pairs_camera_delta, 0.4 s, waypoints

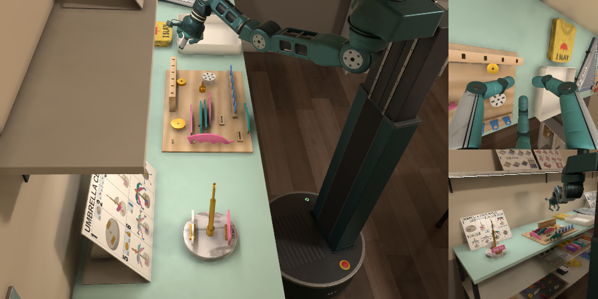R -159 -437 1749, -34 24 91, 38 -85 37, 36, tips 0 -26 152, 23 13 152, -23 13 152. Base. Camera 1183, 7 -69 -72

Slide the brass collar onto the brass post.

position x=-7 y=+67 z=+71 rotation rx=+0.1 ry=+0.0 rz=-0.1 grip=+1 thumb thumb_x=+0 thumb_y=+0 thumb_z=+0 index index_x=+0 index_y=+0 index_z=+0 middle middle_x=+0 middle_y=+1 middle_z=+0 | base forward=+0 left=+0 turn_left=+0.0
